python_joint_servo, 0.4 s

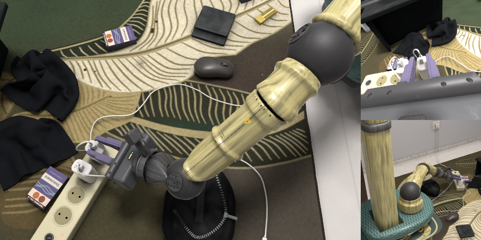R joints -52 98 -26 36 -60 52 -55, 704 364 118, 86 -38 -34, -41 -91 -1, 25. Torso joints 49. Camera 515 609 803, 1 -42 -91, -100 -3 0
arm.servo_j([-0.909, 1.715, -0.449, 0.622, -1.056, 0.910, -0.955])
arm.gripper.move(0.025)
torso.move(0.049)

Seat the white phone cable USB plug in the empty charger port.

arm.servo_j([-0.945, 1.683, -0.455, 0.694, -1.059, 0.903, -0.919])
